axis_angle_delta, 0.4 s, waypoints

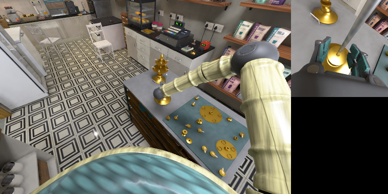R 828 147 958, 79 1 -62, 1 -100 0, 58. Base. Camera 123 31 1647, 62 26 -74, 39 -92 0

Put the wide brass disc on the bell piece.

position: -0.1 -0.1 0.1; rotation: -0.73 0.51 0.46 0.2; gripper: 7.4
base: 0.0 0.0 0.0
